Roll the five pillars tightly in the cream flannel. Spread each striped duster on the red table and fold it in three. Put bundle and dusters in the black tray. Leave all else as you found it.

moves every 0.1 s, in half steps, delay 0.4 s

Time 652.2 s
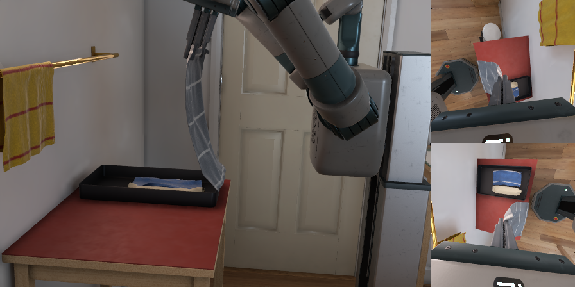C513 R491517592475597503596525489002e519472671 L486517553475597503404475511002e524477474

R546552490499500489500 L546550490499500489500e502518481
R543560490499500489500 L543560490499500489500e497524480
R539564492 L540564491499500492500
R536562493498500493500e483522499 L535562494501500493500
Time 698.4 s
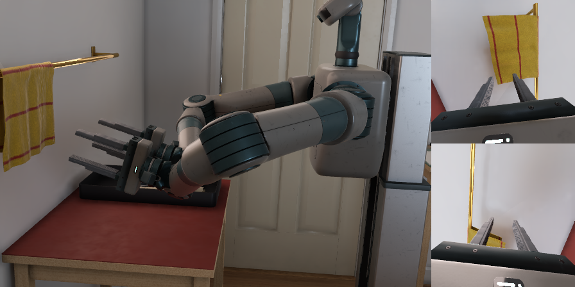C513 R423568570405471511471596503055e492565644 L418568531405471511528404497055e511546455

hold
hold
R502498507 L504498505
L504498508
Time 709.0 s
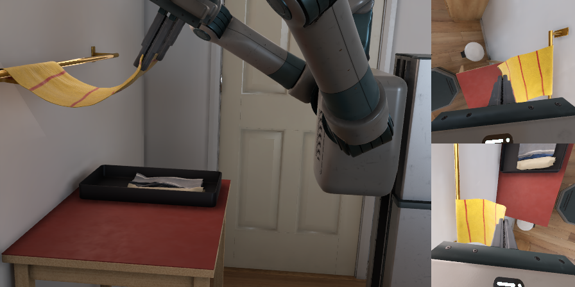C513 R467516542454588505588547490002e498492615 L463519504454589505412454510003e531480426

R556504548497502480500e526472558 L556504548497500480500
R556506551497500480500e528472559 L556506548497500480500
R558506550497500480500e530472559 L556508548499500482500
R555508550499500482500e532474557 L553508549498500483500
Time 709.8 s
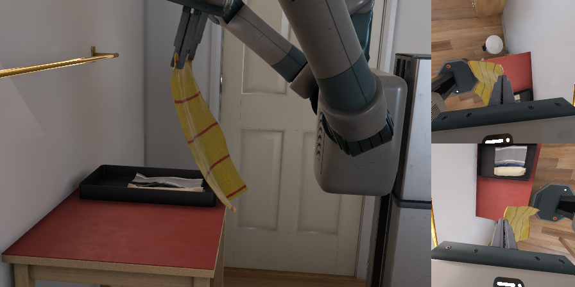C513 R486517556477597503597523489002e509479635 L482520518477597502403477511003e528470439

R542518537499500489500e526490545 L542520537500500490500
R542524537499500489500e513502543 L540522536500500490500
R539528535500500490500 L539528535500500490500
R537532534499500492500 L537530534499500492500
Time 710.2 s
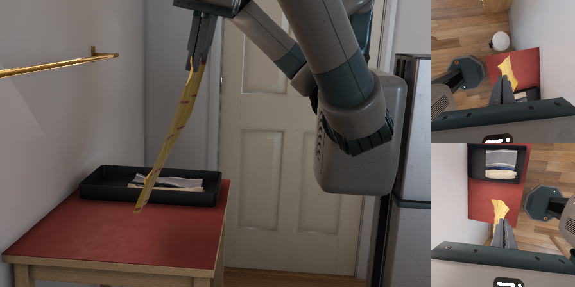C513 R494519563483599502598517489002e515474643 L490522525484599501402484511003e526467444

R536536533499500492500 L536534533501500493500
R536538533 L534536531499500494500
R532538530499500494500 L532538527499500494500
R529534525499500494500 L529536525
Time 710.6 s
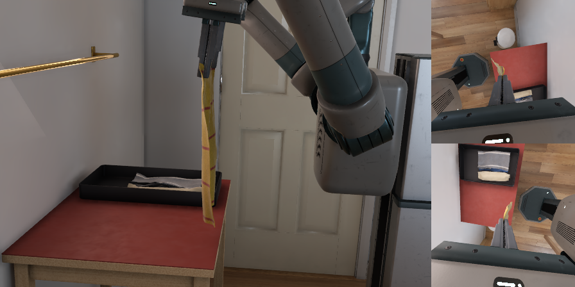C513 R499523568488599501599512489002e517474649 L495526530489599501401489511003e525465448

R523530520 L523530520
R516522515 L516524515e493498512
R511514509 Le497500508
hold
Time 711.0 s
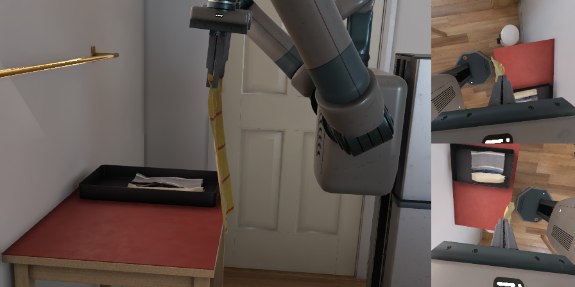C513 R505529573491600501599509489002e517477655 L500532535492600500401492511003e523464451

hold
hold
hold
hold
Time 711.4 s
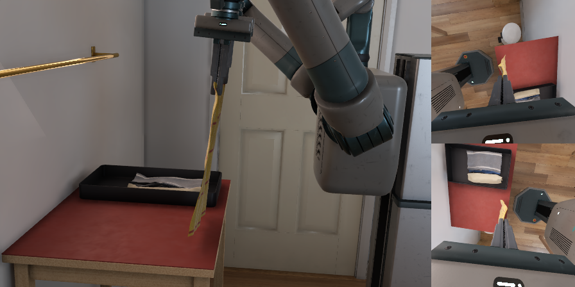C513 R507533576493600500599507489002e517479658 L502536538492600500401492511003e522464454

hold
R503498500 L503500500
hold
hold
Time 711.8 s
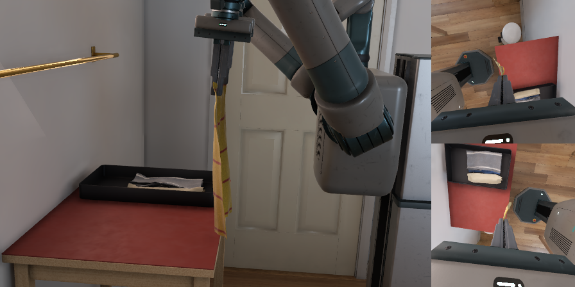C513 R507533575493600501599507489002e517480658 L502536537493600501401492511003e522464454

hold
L503498500
hold
hold
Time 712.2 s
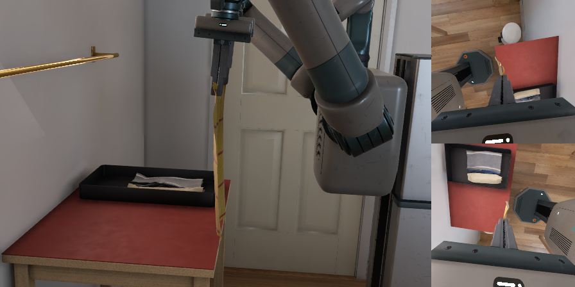C513 R507533575493600500599507489002e517480658 L502536537493600501401493511003e522464454

hold
hold
hold
hold
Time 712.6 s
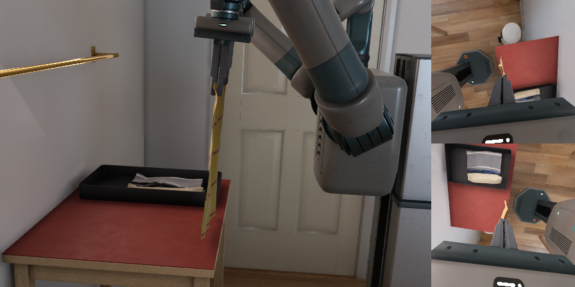C513 R507533575493600500599507489002e517479658 L502536537493600501401493511003e522464454

hold
hold
hold
hold
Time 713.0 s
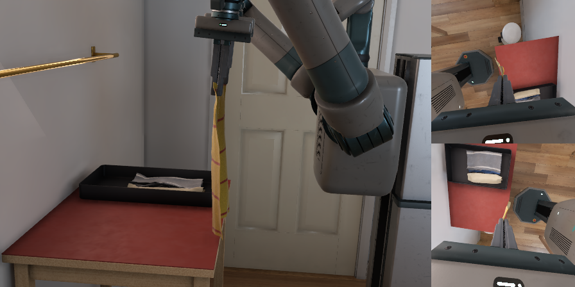C513 R507533575493600500599507489002e517479658 L502536537493600501401493511003e522464454

hold
hold
hold
hold
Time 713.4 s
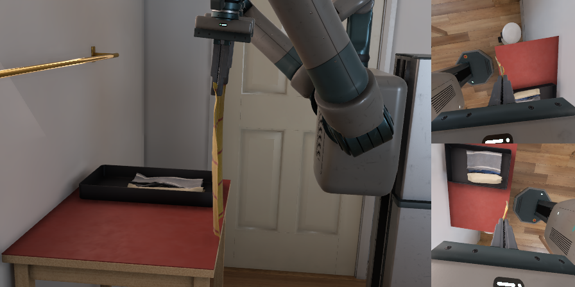C513 R507533575493600500599507489002e517479658 L502536537493600501401493511003e522464453

hold
hold
hold
hold
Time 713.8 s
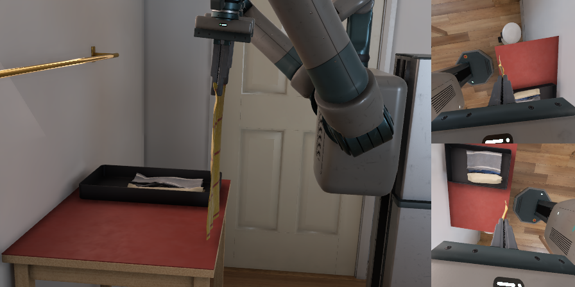C513 R507533575493600500599507489002e517480658 L502536537493600501401493511003e522464454

hold
hold
hold
hold
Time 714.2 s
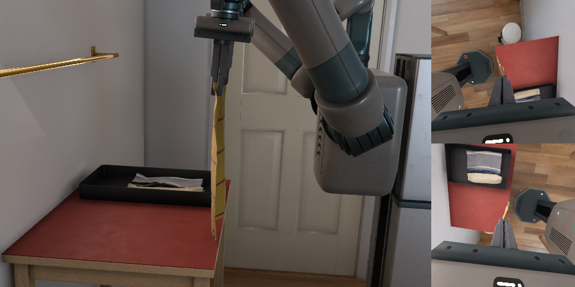C513 R507533575493600500599507489002e517480658 L502536537493600501401493511003e522464454

hold
hold
hold
hold
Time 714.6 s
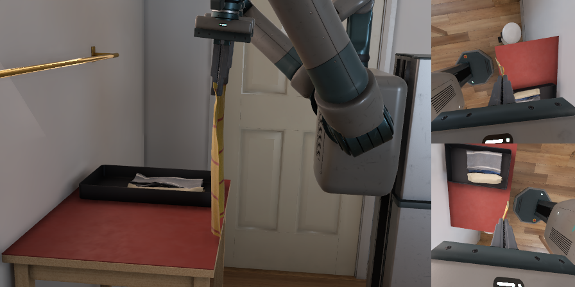C513 R507533575493600500599507489002e517480658 L502536537493600501401493511003e522464454

hold
hold
hold
hold
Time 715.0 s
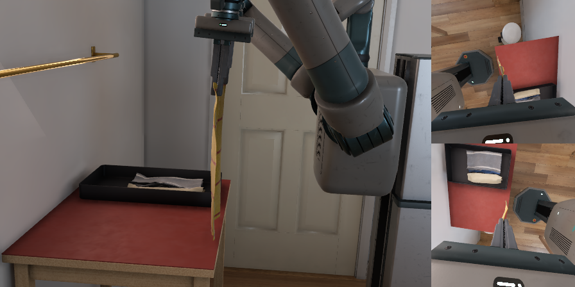C513 R507533575493600500599507489002e517480658 L502536537493600501401493511003e522464454

hold
hold
hold
hold
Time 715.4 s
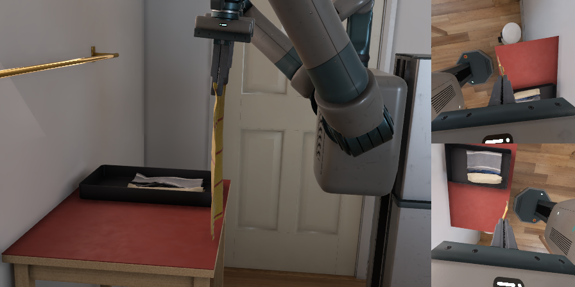C513 R507533575493600500599507489002e517480658 L502536537493600501401493511003e522464454

hold
hold
hold
hold
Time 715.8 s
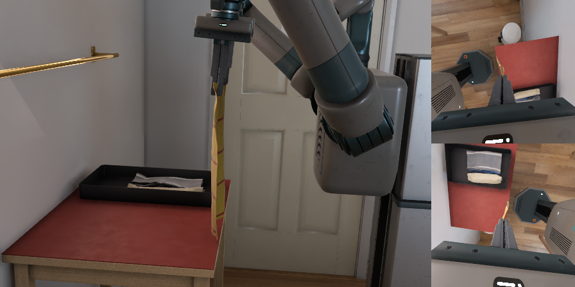C513 R507533575493600500599507489002e517480658 L502536537493600501401493511003e522464454

hold
hold
hold
hold
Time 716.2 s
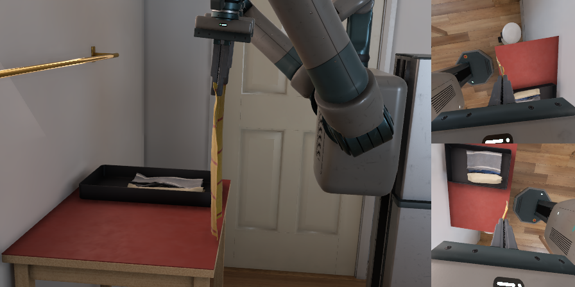C513 R507533575493600500599507489002e517480658 L502536537493600501401493511003e522464454

hold
hold
hold
hold
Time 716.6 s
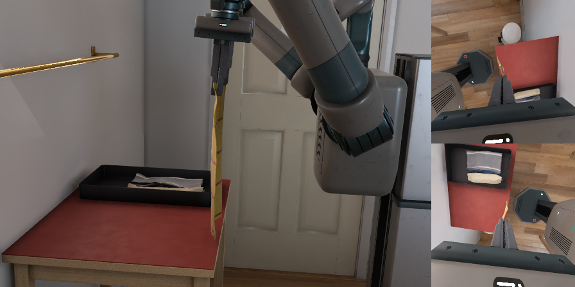C513 R507533575493600500599507489002e517480658 L502536537493600501401493511003e522464454

hold
R499506502 L499506502
R495514504 L495514504
R488528506 L488528506
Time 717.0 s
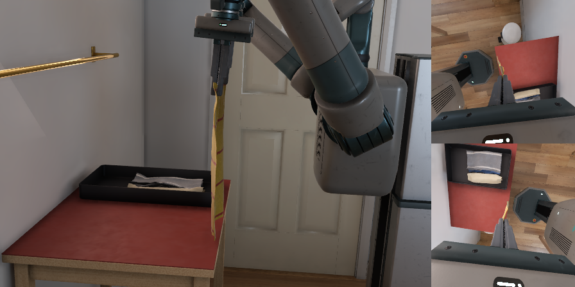C513 R507533575493600500599507489002e517480658 L502536537493600501401493511003e522464454

R480538510e487522510 L480538510
R470548510 L470548510
R463554509 L461554508e465522513
R454560507 L454560507e460526512
R447562507 L445562506e456530514
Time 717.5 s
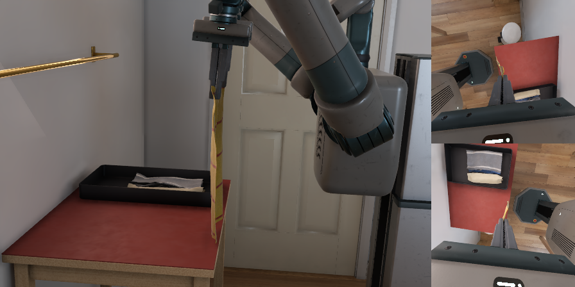C513 R505536576493600501599507489002e516481659 L501539538493600500401492511003e520465454

R438564508 L439562506e452534516
R435564508 L435564508500500500500e451536518
R435564508 L435564508e451538518
R435564508 L435564508e453538519
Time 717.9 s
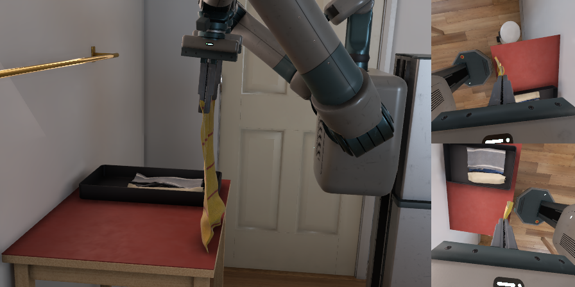C513 R499546577493600501599507489002e513486660 L494549539493600500401493511003e515468456

R435564508 L437562507e454540517
R437564507 L437564507e455540519
R437564507 L437562507e455542519
R437562507 L435564508e457544520
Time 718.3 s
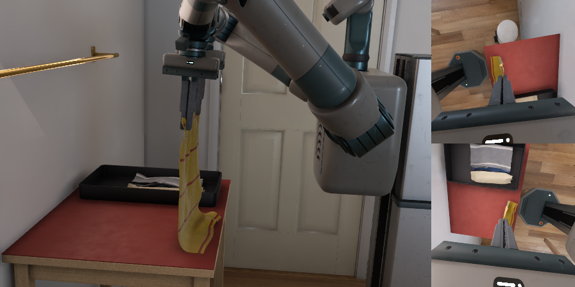C513 R486558579493600500599507489002e507496661 L482561541494600500401494511003e505475460

R435564508 L434562507e458544521
R435564508 L434564507500500503500e458546521
R434564510500500503500 L434562507e460546522
R434562510 L434564507e460546522
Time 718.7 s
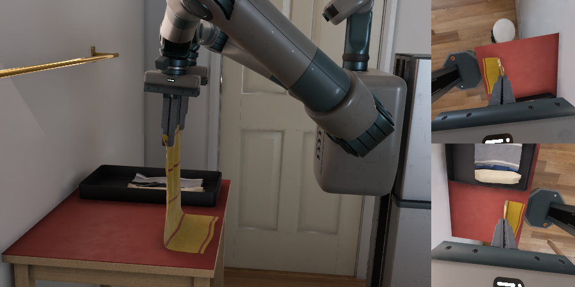C513 R477567580493600501599507489002e504502661 L472570542493600500401493511003e500480462

R435562508 L434564507500500503500
R435562508 L435562508
R435564508500500503500 L437562507
R435564508 L437562507500500503500
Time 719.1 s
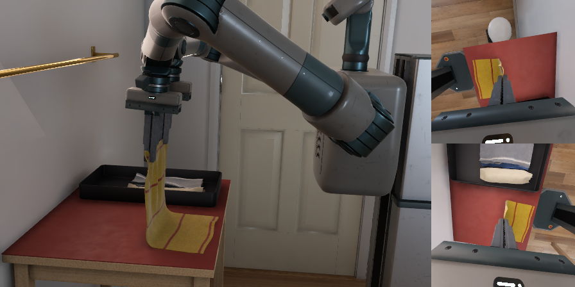C513 R465578581493600501599507489002e500510660 L461581543493600500401493511003e493487466

R435562508 L434564507e468550528
R435562508 L434564507
R433562509500500503500e483542477 L434562507500500503500
R433564509 L434562507
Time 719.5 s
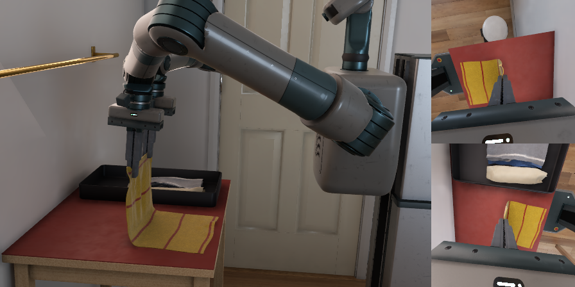C513 R454589582492600501599508489002e497518659 L450592544493600501401493511003e487495470

R431564507 L434562507
R431564507500500503500 L434562507500500503500
R433564509 L434562507
R435564508 L437562507501500506500e476558537
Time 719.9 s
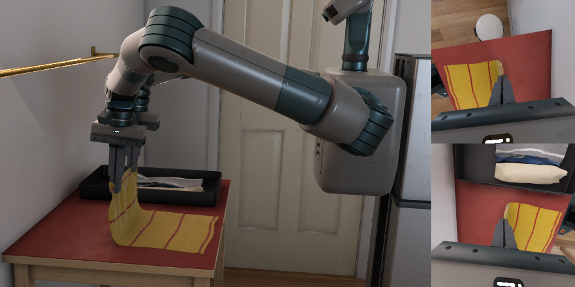C513 R443600584492600501599508489002e494525656 L438603546492600501401492511003e482503474

R438562508500500503500 L441560508
R441562508 L444558507
R444560507 L449556506
R449558506500502503500e487542457 L454554505
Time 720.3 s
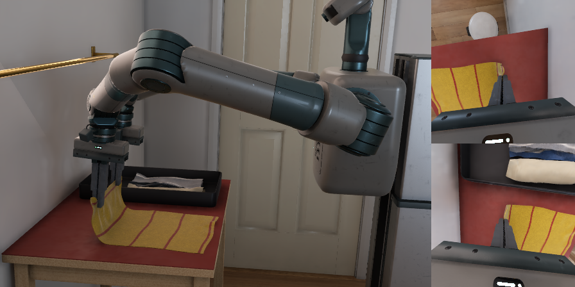C513 R431611585492600501599508489002e491533651 L427613547491600501401491511003e477513479

R455554506e492540461 L462548503
R464550505500500503500e493538464 L470540502
R471540505e493534467 L480530503e493536522
R479530504 L486520502e493526522
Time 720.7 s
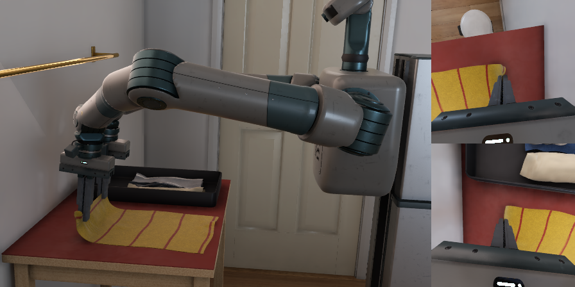C513 R421622586491600501599509489002e488541645 L417624548490599501401490511003e474522485

R488516503 L494510501
R496508502
hold
L501500498
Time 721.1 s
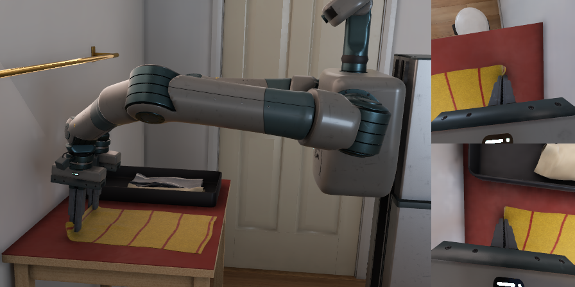C513 R415630587490600501599510489002e487546640 L412631549490599501401490511003e472530489

hold
hold
hold
R502500501500500500510 L500498500500500500511
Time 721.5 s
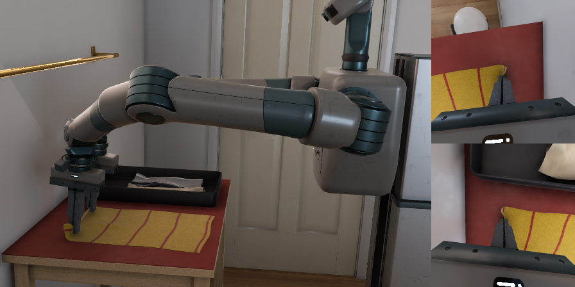C513 R413631587490599501599510489002e487548638 L412632549489599501401489511003e472531490

R500500500500500500518 L494498501500500500526
R499500502 L493498502
L493496502
R500496500
hold
